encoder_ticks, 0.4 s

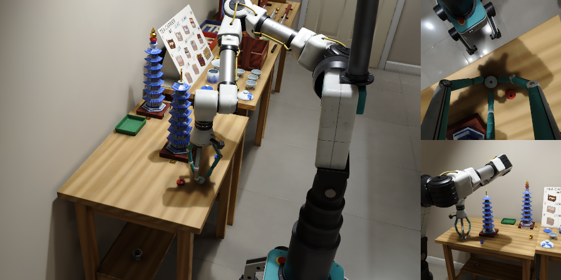R joints 111 25 -128 131 80 -58 74, 430 -33 31, 0 0 -100, 87 50 0, 40, tips 0 -27 199, 23 13 200, -23 13 199. Torso joints 274. Base. Camera 152 1132 979, 18 -81 -55, -97 -25 6
3312,2335,597,3534,2959,1389,2890,40,0,-27,199,23,13,200,-23,13,199,274,0,0,2048

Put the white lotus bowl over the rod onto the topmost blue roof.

3278,2336,595,3522,2922,1385,2897,40,0,-27,199,23,13,200,-23,13,199,274,0,0,2048
